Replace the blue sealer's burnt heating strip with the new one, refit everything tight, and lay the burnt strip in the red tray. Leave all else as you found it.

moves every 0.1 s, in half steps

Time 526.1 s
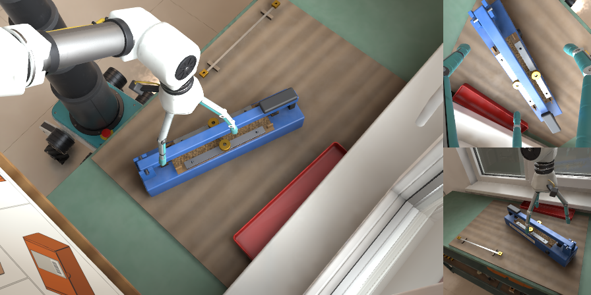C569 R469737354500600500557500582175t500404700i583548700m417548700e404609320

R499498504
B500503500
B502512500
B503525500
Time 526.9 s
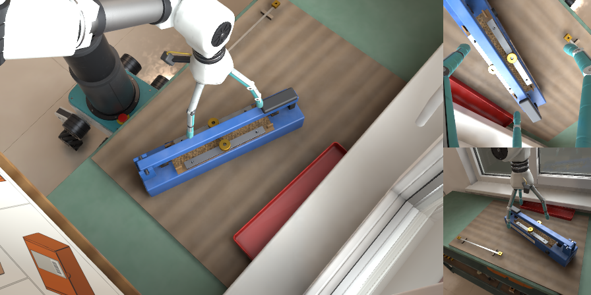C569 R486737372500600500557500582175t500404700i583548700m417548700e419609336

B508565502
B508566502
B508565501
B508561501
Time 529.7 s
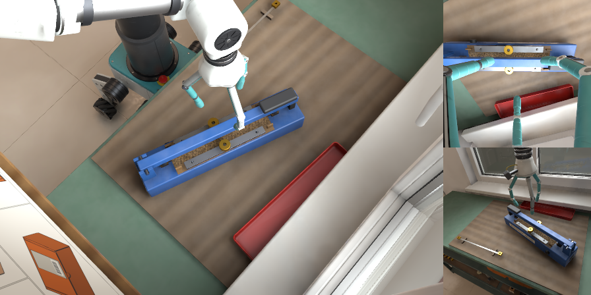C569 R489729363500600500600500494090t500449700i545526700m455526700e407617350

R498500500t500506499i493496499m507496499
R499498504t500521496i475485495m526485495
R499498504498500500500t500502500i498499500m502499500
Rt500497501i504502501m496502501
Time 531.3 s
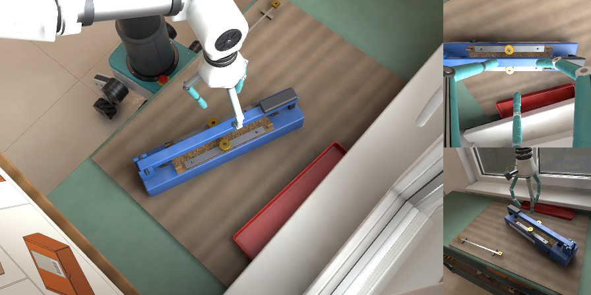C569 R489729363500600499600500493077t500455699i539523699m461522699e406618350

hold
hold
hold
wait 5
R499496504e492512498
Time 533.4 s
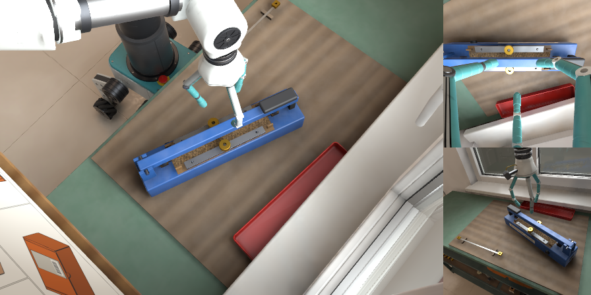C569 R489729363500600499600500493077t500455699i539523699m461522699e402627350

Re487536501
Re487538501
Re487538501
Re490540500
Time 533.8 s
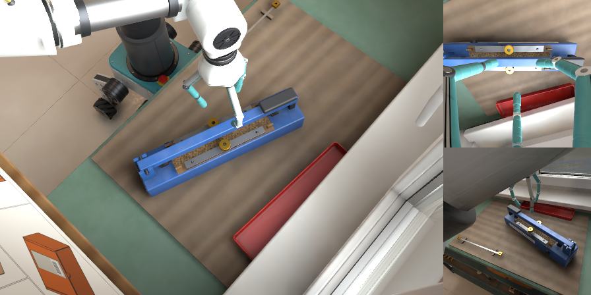C569 R489729363500600499600500493077t500455699i539523699m461522699e400633350

R499496504e490538500
Re492538500
Re492538500
Re492540500
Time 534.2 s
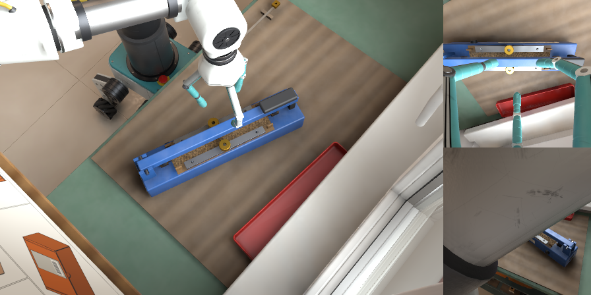C569 R489729363500600499600500493077t500455699i539523699m461522699e399639350

Re492542498
Re494540499
Re494540499
Re494540499
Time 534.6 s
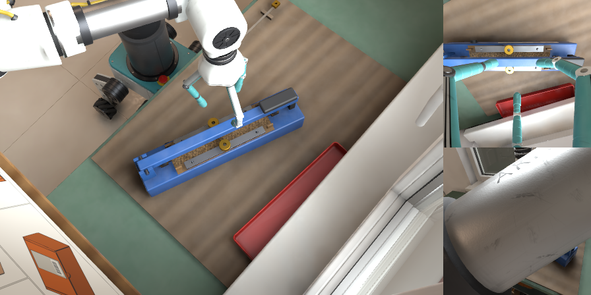C569 R489729363500600499600500493077t500455699i539523699m461522699e398645350

Re495544497
Re496542497
Re499544496
Re499540496
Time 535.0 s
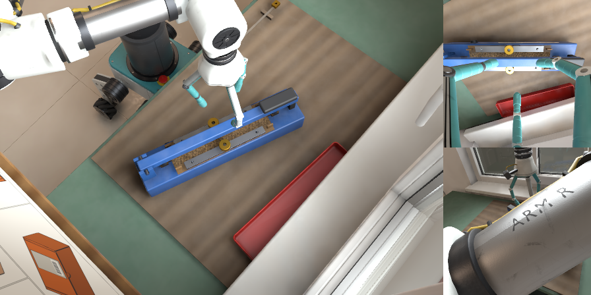C569 R488729363500600499600500493077t500455699i539523699m461522699e398652350

Re499538496
Re499536496
R499500504e499536496
Re501536496
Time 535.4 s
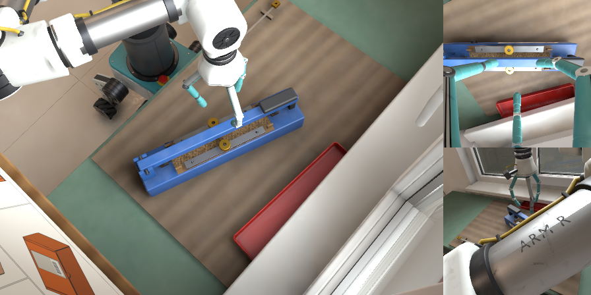C569 R488729363500600499600500493077t500455699i539523699m461522699e398658349

Re501534496
Re501530496
R500498502e501526496
Re501522496
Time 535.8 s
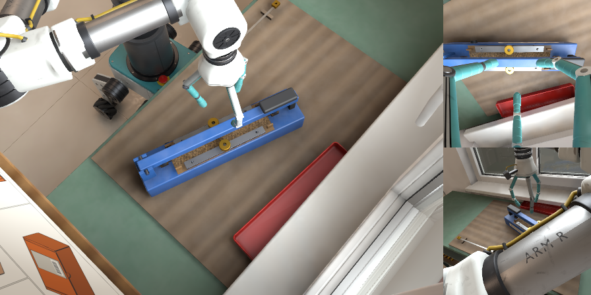C569 R488729363500600499600500493077t500455699i539523699m461522699e398662349

hold
Re501516496
R499500504
hold
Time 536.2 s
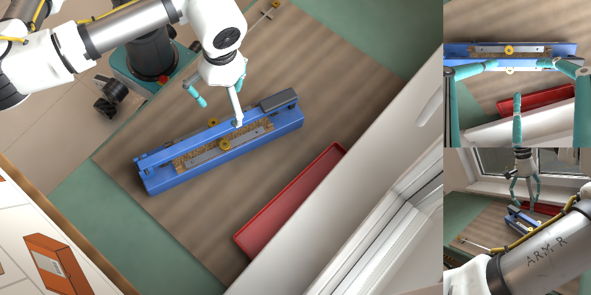C569 R488729363500600499600500493077t500455699i539523699m461522699e398664349

hold
hold
R500506502500520500500
R498516500500542500500
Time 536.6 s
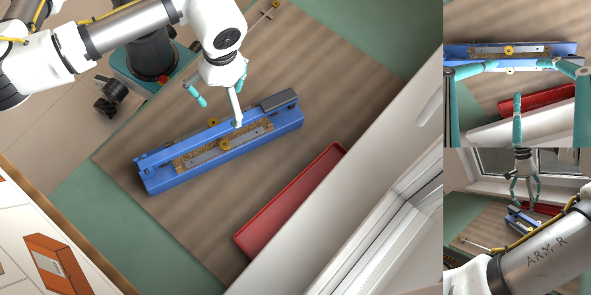C569 R488729363500600499599500488077t500455699i539523699m461522699e398665349

R498532498500574500500
R496546497500598500500e493512496
R496556497500616500500e493512496
R496558497500618500500e491512496
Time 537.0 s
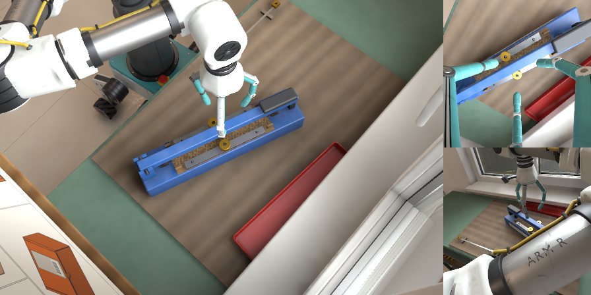C569 R488737362499600500578500437077t500455699i539523699m461522699e398666348

R496552497500602500500e493510496
R496540497500578500500e495508497
R498524500500546498500
hold
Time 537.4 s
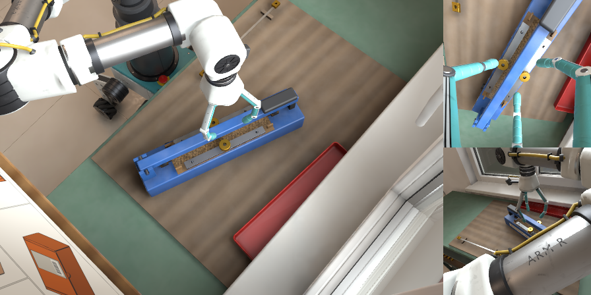C569 R488744361500600500545500411077t500455699i539523699m461522699e397667348

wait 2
R499498504
hold
R499506504
R497516504
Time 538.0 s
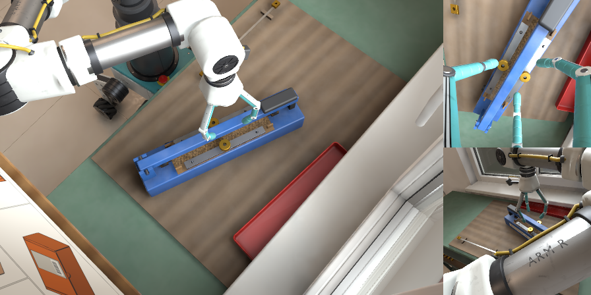C569 R488744362500600500544500410077t500455699i539523699m461522699e397667348

R497530504
R497538504
R499540504
R500538502
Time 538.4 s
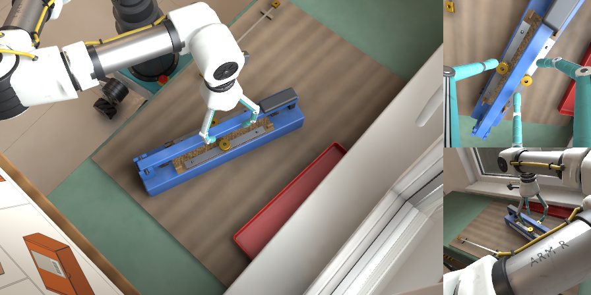C569 R487750362500600500544500410077t500455699i539523699m461522699e397670347

R497530505498498500500
R496518511498496500500
R495506513500494500500
R496500511
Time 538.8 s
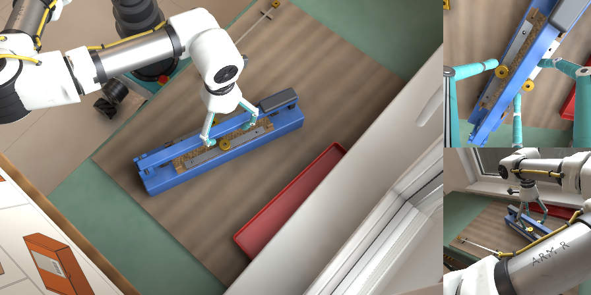C569 R487754362500600500546500411078t500455699i539524699m461523699e397671346

R496498507
hold
Rt500505500i496497500
hold
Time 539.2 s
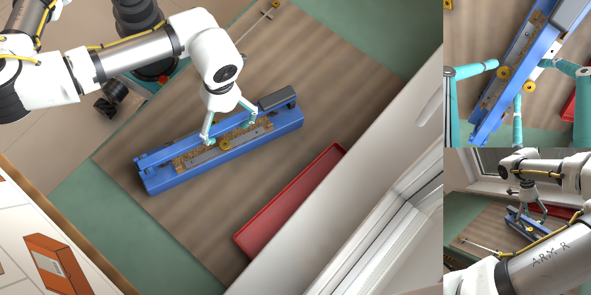C569 R487754363500600500547500412075t500458700i538523700m461523699e397671346

Rt500505500
Rt500505500i496497500
Rt500505500i496497500
Rt500505500
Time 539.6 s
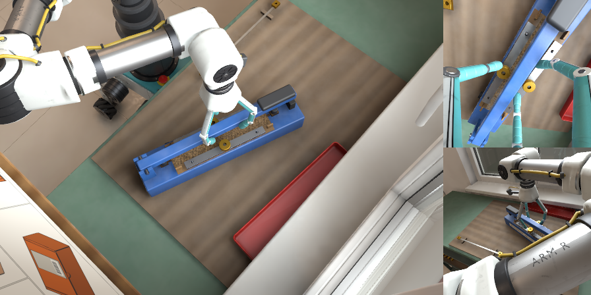C569 R487754363500600500547500412069t500464700i535522700m461523699e397671346

Rt500505500i496496500
Rt500505500i496496500
Rt500505500i496496500
Rt500505500i500499500
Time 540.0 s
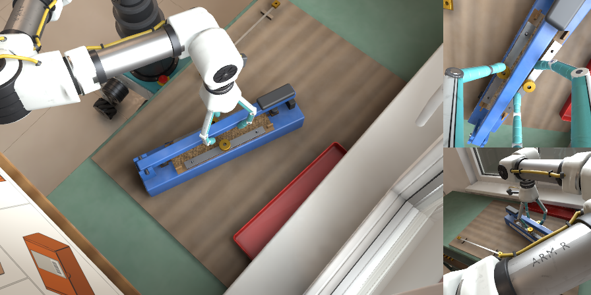C569 R487754363500600500547500411062t500470700i532520700m461523699e397671346

Rt500505500
Rt500505500
Rt500505500
Rt500505500
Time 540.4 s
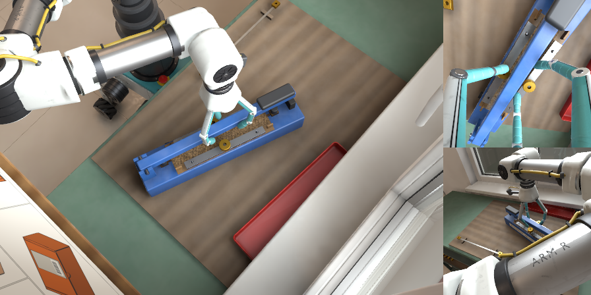C569 R487754363500600500547500412059t500477700i533520700m461523699e397671346

Rt500505500
Rt500505500
Rt500505500
Rt500505500
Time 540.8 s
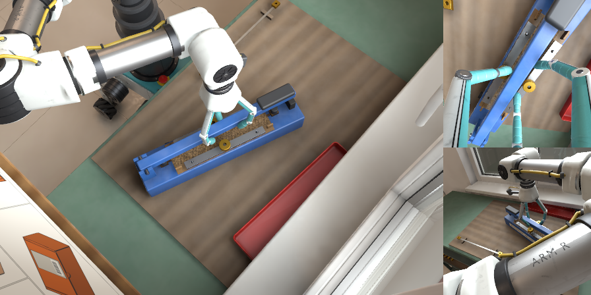C569 R487754363500600500547500412054t500483700i533520700m461523699e397671346

Rt500505500
Rt500501500
Rt500504498i494495498m506497499
Rt500508497i488492498m511494499
Rt500509496i487491497m512493498
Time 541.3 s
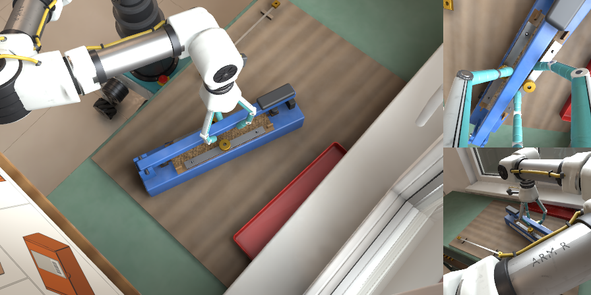C569 R487754363500600500547500411045t500485699i528519699m467520699e397671346

Rt500511497m509494499
Rt500512497i493491498m505494499
Rt500511497i495490498m503494499
Rm502493499
Ri495489499
hold
Ri496488499
R500496502
R503496495498504500500i497488498m501493500
R506496489498508500500
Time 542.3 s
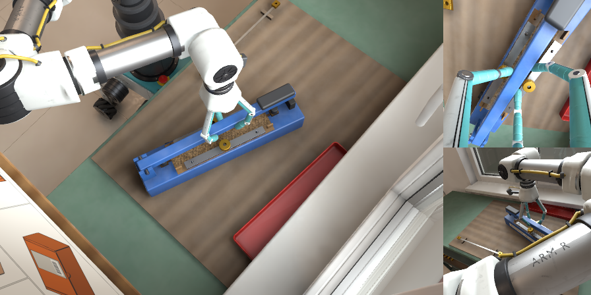C569 R487754363500600500546500411042t500485699i527518699m470519699e397671346

R504492489
R501490494i497489498m500493499
R502488500500502500500
R503486505
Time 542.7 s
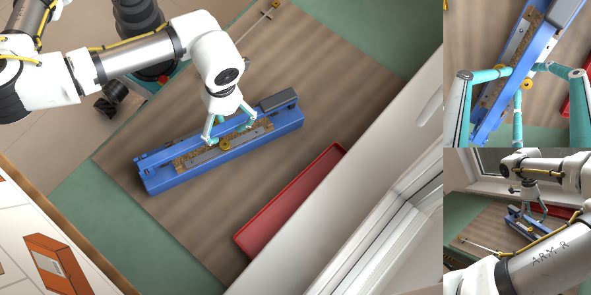C569 R487754361500600500543500410042t500485700i527517699m470518699e397671346

R501486504
R498486502
R500486502e495490503
R502486502e500494502
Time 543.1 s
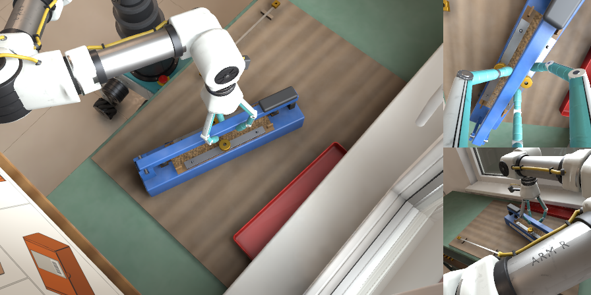C569 R487752361500600500543500410042t500485700i527517699m470518699e397671347

R501484504e502494502
R497486504
R499486504
R501486504
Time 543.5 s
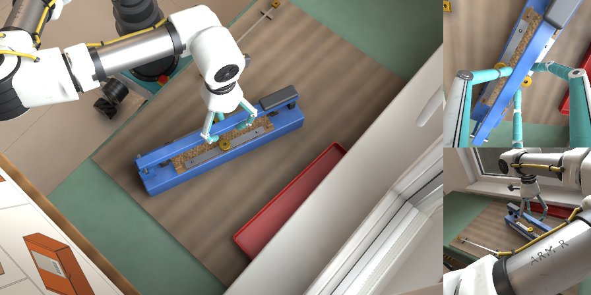C569 R487751361500600500543500410042t500484700i527517699m470518699e397670347

R502484502
R498484502
R496482501
R497478504
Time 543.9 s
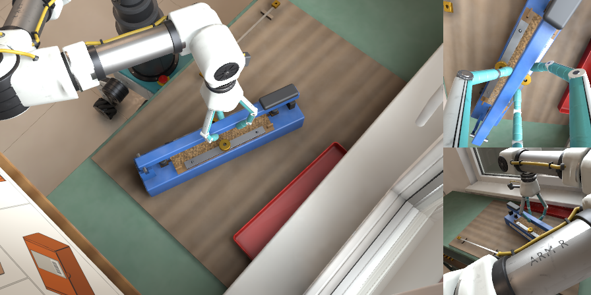C569 R487749361500600500543500410042t500484700i527517699m470518699e397669347

R501476504
R501474504
hold
R499488504
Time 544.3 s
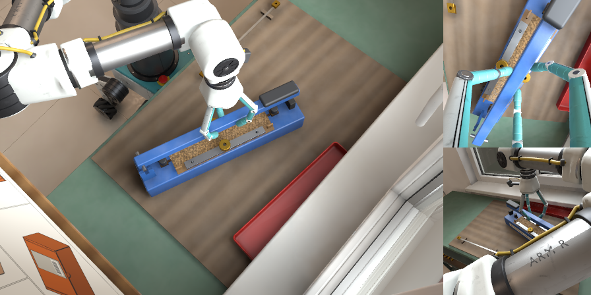C569 R488746361500600500543500410042t500484700i527517699m470518699e397668348

hold
hold
R517484508500498500500
R540476513500494500500
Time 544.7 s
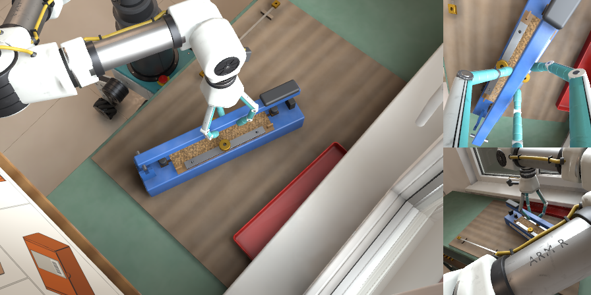C569 R489745361500600500543500410042t500484700i527517699m470518699e397668348

R579472523500488500500e579472514
R608476531500484500500t500513496i497490498m499493499e608472521
R631484538500482500500e631478528
R641494540500480500500e638490533
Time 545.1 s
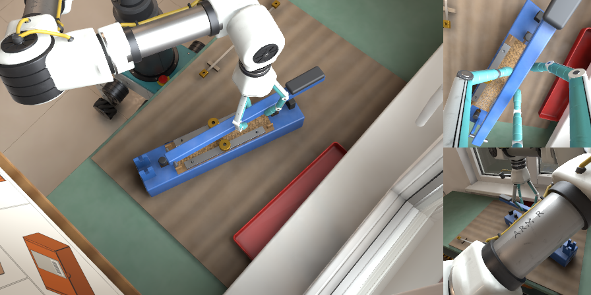C569 R506742366499600500551501414042t500484700i527517699m469518699e413663351

R642506542500480500500e641504538
R642516542500480498500e638512543
R639528539500480498500e637526547
R635538539500480498500e632536552
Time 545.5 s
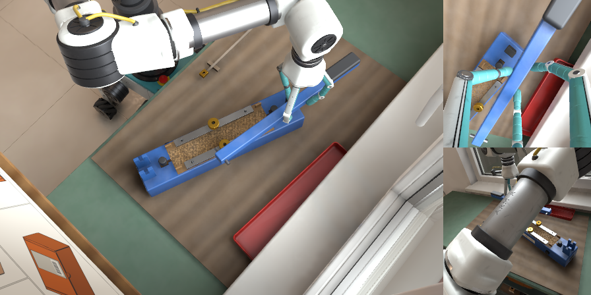C569 R530745372498600501561502421042t500484700i527517699m469518699e437663358

R627556537500482498500
R620572533500482498500
R602590530500486498500e603568552
R583602524500488498500e586572547
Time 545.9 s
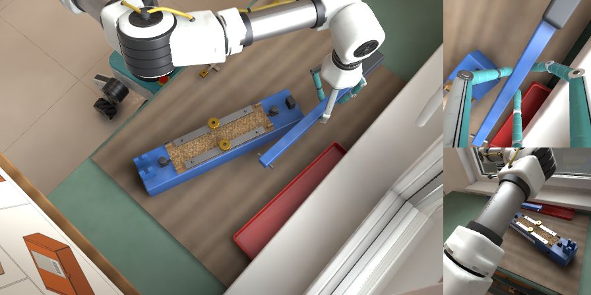C569 R550758377498600502568503427042t500484700i527517699m469518698e458673368

R554600517498492498500
R530586510
R511562504498498498500
R504540503
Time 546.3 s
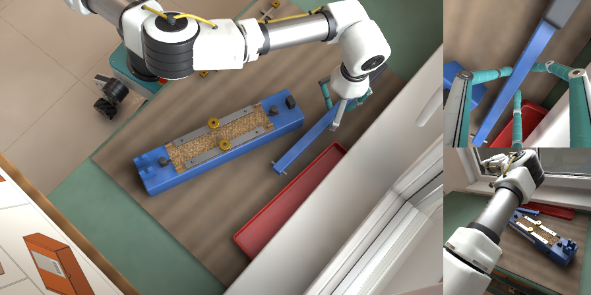C569 R556773379498600501570502429042t500484700i527517699m469518698e466682372

R500520502
hold
hold
hold
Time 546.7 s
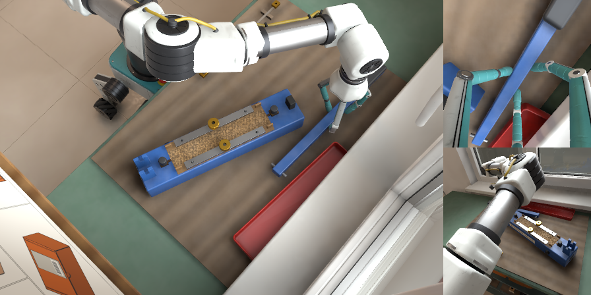C569 R556775379499600501570502429042t500484700i527517699m469518698e466684372

R500498502t500507498i499495499m500497500
Rt500500501i500499500m500501500
Rt500499500i501500500m499500500
Rt500499500i502501500m498501500
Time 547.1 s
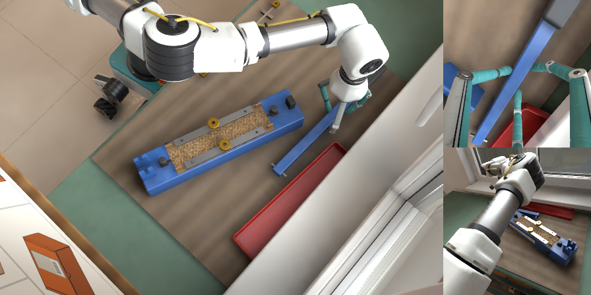C569 R556775379499600501570502429045t500482700i527518699m469519699e466684372

Rt500498499m497501500
Rt500498499i503501500m496501500
Rt500487499i508503500m492504500
Rt500479500i511505501m489506501
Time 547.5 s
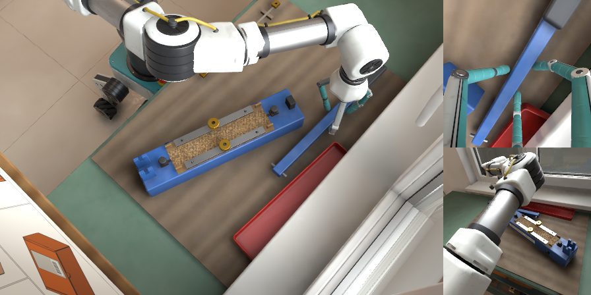C569 R556775379499600501570502429059t500474699i533520699m463522699e466684372

Ri509504500m492504501
R497484504t500491500i503501500m497501500
R497466504t500502500i499499500m501499500
R493438503500502500500t500509500i493496500m506497500e495470503
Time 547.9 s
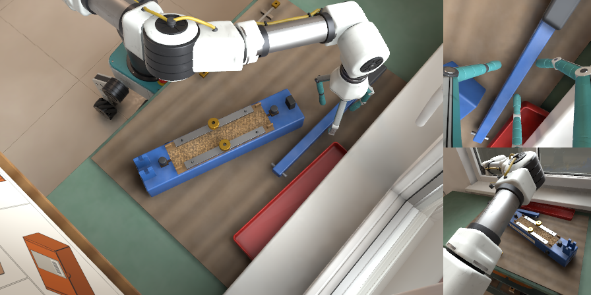C569 R556772379499600501570502429074t500462700i538522699m458524699e466683372

R487418501500504500500t500512500i490494500m511494500e487456501
R462404496500512500500t500505500i490494500m510494500
R430400492500522500500t500505500i490494500m510494500
R397410485500532500500t500503500i496497500m510494500
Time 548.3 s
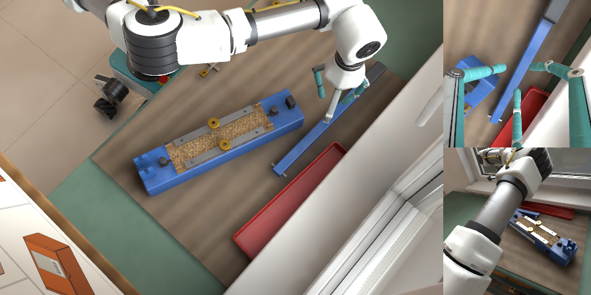C569 R549757378499600501564501423048t500472700i525515699m470517699e460674369

R375426480500540500500i496497500m509495500
R361446479500544500500t500504499i496498499m503499499e373448441
R357462478500546502500t500501500i499500500m501500500
R353474479500548502500t500502500i498499500m502499500
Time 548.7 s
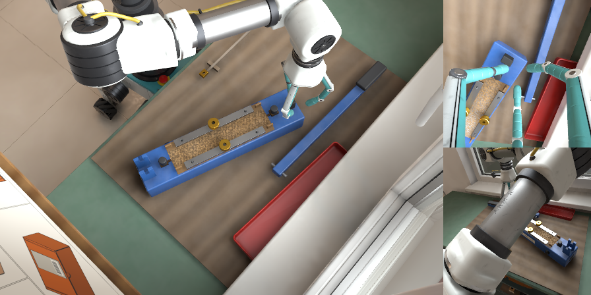C569 R526748373500600501543501410039t500476699i522513699m476514699e438664359

R353484479500548502500t500505499i494497499m508495499
R351494479500548502500t500499500i499500500m501499500
R351500479500548502500e360504467
R355508480500546502500m497502501e361512473
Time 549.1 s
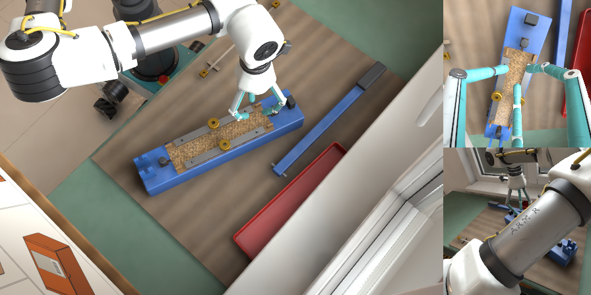C569 R501748369501600500517500401037t500475699i521513699m479512699e415662351

R359514481500546502500
R381522485500538502500
R410526489500528502500
R446522495500518502500
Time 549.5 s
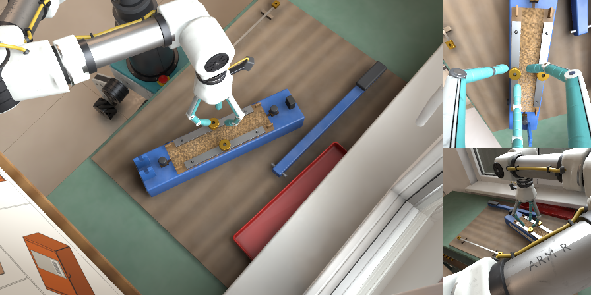C569 R482751366501600500496500400038t500475699i521513699m478513699e394667348

hold
hold
R499498504
hold
